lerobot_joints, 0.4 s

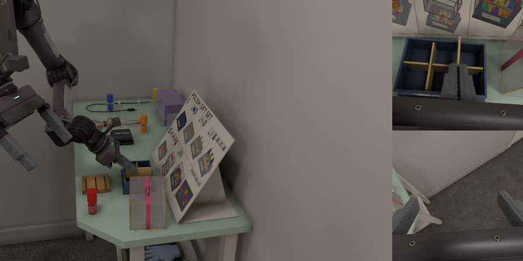R joints 42 126 -47 144 -38 -14 -47, 407 -401 368, 67 -13 -73, -19 -98 0, 110. L joints 21 19 -82 90 67 -65 -148, 473 66 65, 71 19 -68, 26 -97 0, 2. Torso joints 845. Base. Camera 701 -1079 741, -2 91 -42, 100 5 6
{"right_j1.pos": 42.0, "right_j2.pos": 125.6, "right_j3.pos": -47.1, "right_j4.pos": 143.8, "right_j5.pos": -37.8, "right_j6.pos": -14.2, "right_j7.pos": -47.5, "right_grip.pos": 100, "left_j1.pos": 21.1, "left_j2.pos": 19.3, "left_j3.pos": -81.9, "left_j4.pos": 90.4, "left_j5.pos": 67.2, "left_j6.pos": -64.7, "left_j7.pos": -148.4, "left_grip.pos": 1, "t1.pos": 845.2, "forward.pos": 0.0, "left.pos": 0.0, "turn_left.pos": 0.0}

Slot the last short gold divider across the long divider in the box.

{"right_j1.pos": 41.9, "right_j2.pos": 125.5, "right_j3.pos": -47.0, "right_j4.pos": 143.7, "right_j5.pos": -37.8, "right_j6.pos": -14.2, "right_j7.pos": -47.5, "right_grip.pos": 100, "left_j1.pos": 20.0, "left_j2.pos": 19.1, "left_j3.pos": -81.0, "left_j4.pos": 88.8, "left_j5.pos": 64.5, "left_j6.pos": -63.1, "left_j7.pos": -146.0, "left_grip.pos": 0, "t1.pos": 845.1, "forward.pos": -0.1, "left.pos": 0.0, "turn_left.pos": 0.0}
